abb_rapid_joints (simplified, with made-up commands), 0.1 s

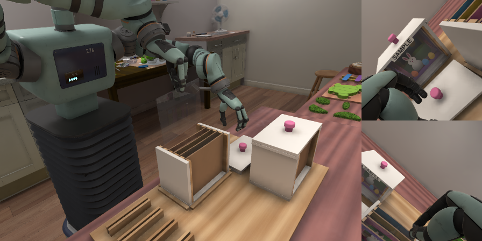R joints 129 44 -101 98 -124 81 -105, 565 -25 1053, 5 7 -100, 98 -20 4, 0, tips 13 33 105, 14 45 106, 5 37 57. L joints 67 52 -53 96 70 -82 74, 611 171 877, 0 0 -100, -99 12 0, 38, tips 13 -14 104, 18 -64 105, 4 -65 105. Torso joints 203. Base. Camera 877 -419 1207, -56 70 -43, 80 60 -7
T_ROB_R: MoveAbsJ [128.6,43.7,-101.4,97.9,-123.6,80.9,-105.0], v10, fine, tool0;
T_ROB_R: g_MoveTo 0.0;
T_ROB_R: Set_thumb [13.1,33.5,105.0];
T_ROB_R: Set_index [14.1,44.8,105.8];
T_ROB_R: Set_middle [5.3,37.0,57.1];
T_ROB_L: MoveAbsJ [67.1,51.8,-53.3,95.6,70.2,-81.7,74.2], v10, fine, tool0;
T_ROB_L: g_MoveTo 37.9;
T_ROB_L: Set_thumb [12.8,-14.0,104.3];
T_ROB_L: Set_index [17.7,-64.3,105.4];
T_ROB_L: Set_middle [3.6,-64.7,104.9];
Set_torso [203.0];
Set_base [0.0,0.0,0.0];

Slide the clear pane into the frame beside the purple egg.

T_ROB_R: MoveAbsJ [128.7,43.9,-101.4,98.1,-123.7,80.9,-105.0], v10, fine, tool0;
T_ROB_R: g_MoveTo 0.1;
T_ROB_R: Set_thumb [14.3,39.3,103.3];
T_ROB_R: Set_index [14.9,39.0,103.9];
T_ROB_R: Set_middle [5.2,37.0,57.6];
T_ROB_L: g_MoveTo 38.0;
T_ROB_L: Set_thumb [13.1,-14.1,104.3];
T_ROB_L: Set_index [17.7,-64.5,105.4];
T_ROB_L: Set_middle [3.6,-65.5,105.0];
Set_base [-0.1,0.2,0.0];
